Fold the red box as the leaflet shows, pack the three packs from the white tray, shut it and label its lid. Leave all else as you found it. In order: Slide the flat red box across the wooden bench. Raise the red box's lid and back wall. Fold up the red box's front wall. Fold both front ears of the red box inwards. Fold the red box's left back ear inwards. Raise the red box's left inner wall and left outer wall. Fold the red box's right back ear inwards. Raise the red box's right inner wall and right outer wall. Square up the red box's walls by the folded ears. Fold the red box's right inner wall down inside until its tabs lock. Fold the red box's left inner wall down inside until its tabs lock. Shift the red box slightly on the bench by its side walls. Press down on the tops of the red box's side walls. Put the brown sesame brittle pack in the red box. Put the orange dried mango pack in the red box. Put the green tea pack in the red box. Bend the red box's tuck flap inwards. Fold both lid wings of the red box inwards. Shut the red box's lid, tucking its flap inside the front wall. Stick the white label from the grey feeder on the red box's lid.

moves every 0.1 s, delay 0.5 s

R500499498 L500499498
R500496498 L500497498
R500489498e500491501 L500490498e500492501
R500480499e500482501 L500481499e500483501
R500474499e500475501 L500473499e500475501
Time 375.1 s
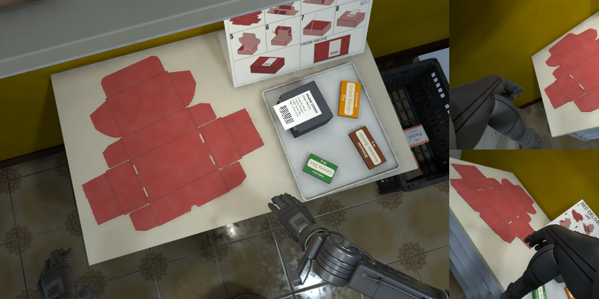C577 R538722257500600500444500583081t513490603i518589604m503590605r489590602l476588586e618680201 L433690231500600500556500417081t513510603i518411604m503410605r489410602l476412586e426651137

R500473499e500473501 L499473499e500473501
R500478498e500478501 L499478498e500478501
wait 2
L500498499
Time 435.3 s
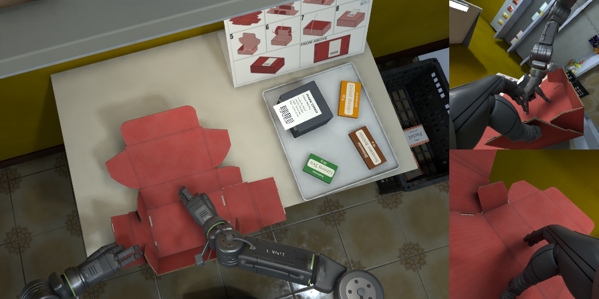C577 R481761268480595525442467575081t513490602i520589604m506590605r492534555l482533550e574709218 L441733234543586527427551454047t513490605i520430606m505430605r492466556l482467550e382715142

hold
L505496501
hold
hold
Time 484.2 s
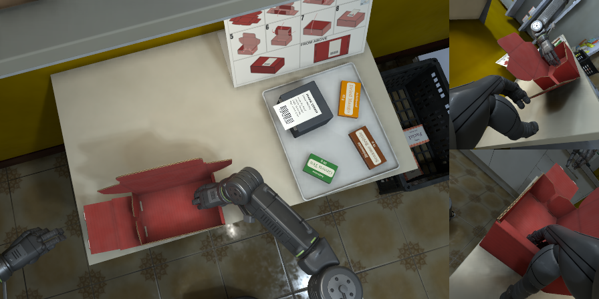C577 R497762271512599503403512481081t513490603i518589604m503589605r489590603l477586587e562708221 L398738244531591527432541440030t513482604i520440605m505440605r492466555l482467550e383714149

hold
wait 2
Rm500503500
Rm500504500
hold
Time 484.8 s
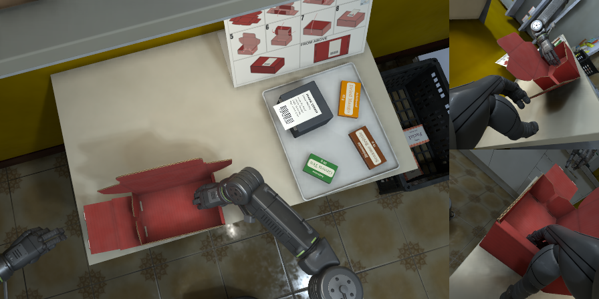C577 R497762271511599503403512481081t513490603i518589604m503589605r489590603l477586587e562708221 L399738244531591527432541440030t513482604i520440605m505440605r492466555l482467550e383714149

hold
hold
hold
hold
Rm501504500
hold
hold
hold
Rm500504500
hold
hold
Rm500505500
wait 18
Rm500506500
hold
hold
hold
hold
hold
hold
hold
hold
hold
hold
hold
hold
hold
hold
Lt500501500i500497501m500499500
Lt500508501i499489502m500493501r500502506l501501502
Lt500518501i499481501m499484501r499496527l501502515
Lt500525499i498479499m498476500r497470545l499487535
Lt500521498i498482498m498479500r497448540l495458538
Li499489498m499485499r498452521l494447522
Lr501469503l496461504
Lr501486498l499482495
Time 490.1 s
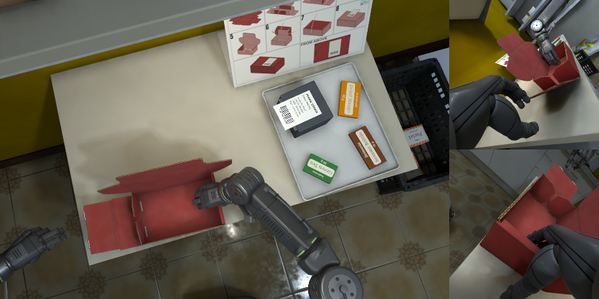C577 R497762271512599503403512481081t513490603i518589604m503590605r489590603l477586587e562708221 L399738244531591527432541440039t513486605i520433607m505436606r492467559l482468551e383714149

Ll499491496
hold
Rm501506499 L501502500501500499500t500495501i500505501m500506500r500505500l500506503
L502506501503499497500t500490501i500511501m500511500r500512500l500508504
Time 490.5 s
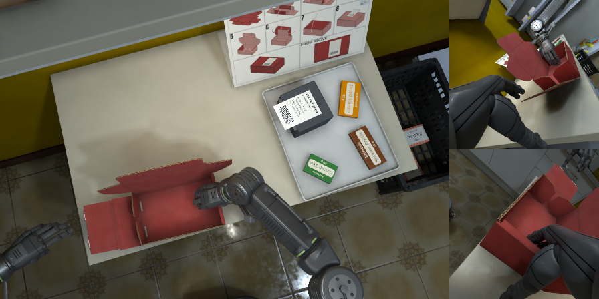C577 R497762271512599503403512481081t513490603i518589604m503590605r489590603l477586587e562708221 L399738244531591527432541440081t512510603i518412604m503412606r489419604l477425591e383714149

L504512502505497494500t500486501i500513501m500511500r500512500
L504517502507496492500t500487500i500511500m500511500r500511500l500508502
L505524502508497491500t500492500i500505500r500506500l500503501
Rm500505500 L506531503508498491500t500490500i499505500m500504499r500506500l500505501
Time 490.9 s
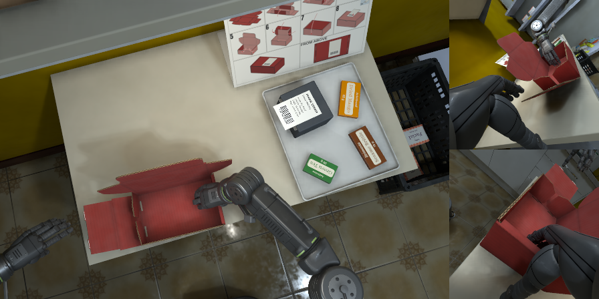C577 R497762271512599503403512481081t513490603i518589604m503590605r489590603l477586587e562708221 L399738244531591527432541440081t512510603i518411604m503410606r489410602l476413586e383714149

L510534504508499491500t500497500i500501500m500501500r500501500l500503500
L518532507508501491500t500497500m500501500r500503500
L525522509508503491500t501485498i500508500m500506500
L530508511508505491500t500501500i500501500m500502500e515516514
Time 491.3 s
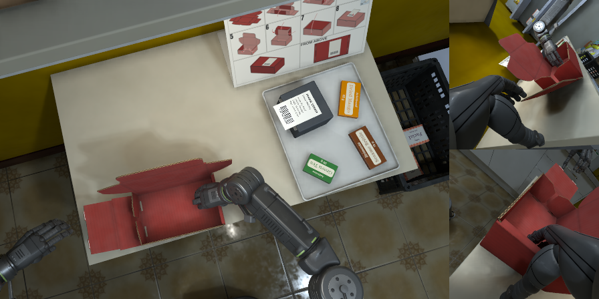C577 R497762271512599503403512481081t513490603i518589604m504590605r489590603l477586587e562708221 L400742245536587533436549440058t513495605i518426606m504424606r489424602l477425591e384718147

L530494511508507492500t500497500i500502500m500502500
Rm500505501 L528484510507509493500t499508501i500498500m500501500r500501500
L526479508506511493500t500505500m500501500
L525478507504513494500
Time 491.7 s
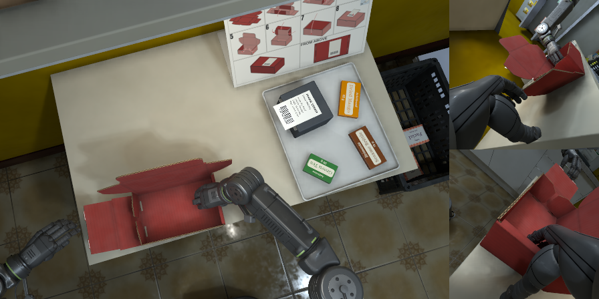C577 R497762271512599503403512481081t513490603i518589604m503590605r489590603l477586587e562708221 L404752247544580541442560445050t513490605i518428606m504427605r490428602l477428592e389727148

L527479507503513495500
L530480508502513497500
L531482508501512498500
L530484507500511500500
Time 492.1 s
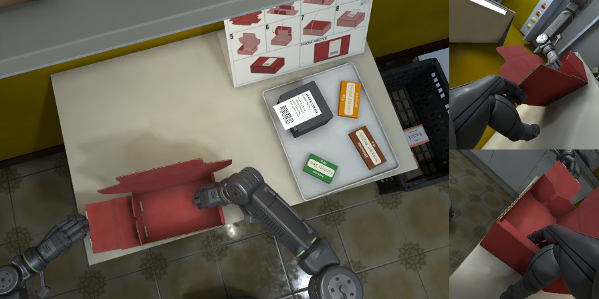C577 R497762271512599503403512481081t513490603i518589604m503590605r489590603l477586587e562708221 L413750251555572543444570455045t513488605i518431606m504430605r490430602l477428591e393729154

L531486507500511501500
L536488509499512503500
Rm500506499 L541491510498513505500e517487529
L543496510497513508500
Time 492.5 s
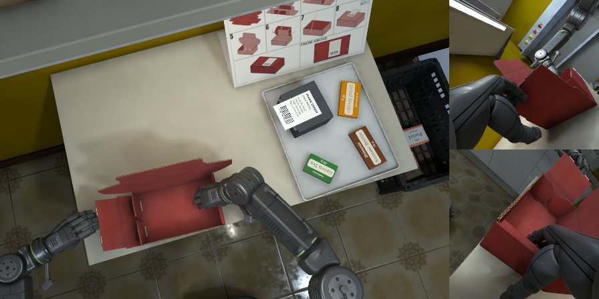C577 R497762271511599503403512481081t513490603i518589604m503590606r489590603l477586587e562708221 L422743253564567537442574466048t513491604i518431606m504431605r490430602l477428591e396728161

L539504509496511512500
L533513507495507516500i500499499
Rm500505500 L525517505495503518500
L516517503495501519500
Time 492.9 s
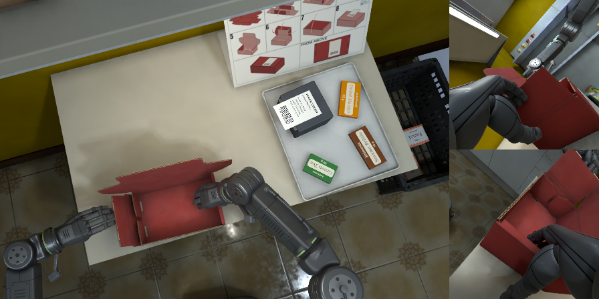C577 R497762271511599503403512481081t513490603i518589604m503590606r489590603l477586587e562708221 L433739256567568528437573474048t513491604i518431606m504431605r490430602l477428591e401726169

L510515502495500518500i500499500
L507513501495500518500
L506512501495500518500i500500501
L505511501495500519500m500502500
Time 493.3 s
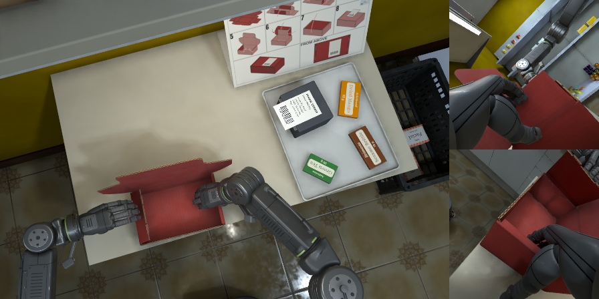C577 R497762271512599503403512481081t513490603i518589604m503590605r489590603l477586587e562708221 L444740258562576518427565479048t513491604i517431605m504431605r490430602l477428591e405723175

L504511501495500520500
L503510501495500520500m500502500
L503512501495500520500e506484511
L504516501494500522500
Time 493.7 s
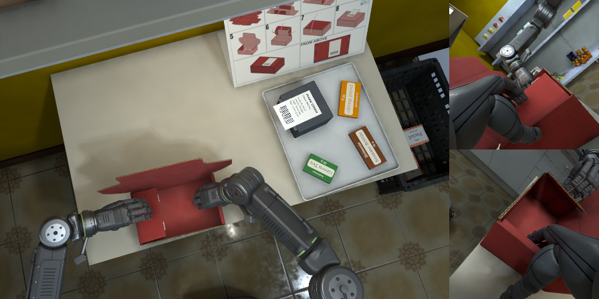C577 R497762271512599503403512481081t513490603i518589604m503590605r489590603l477586587e562708221 L448746259543589512414545476049t513491604i517430605m503429605r490430602l477428591e406719178

Rm500504500 L504519500495500520500
L502522500496500516500
L500522500
L499521499499500505500
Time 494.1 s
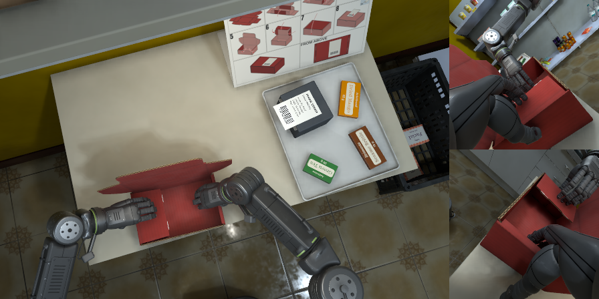C577 R497762271512599503403512481081t513490603i518589604m503590605r489590603l477586587e562708221 L449750259523597506407524474048t513491604i517430606m503431605r490430602l477428591e407715181

Rm500503501 L498517499
L499511499i500500499
hold
hold
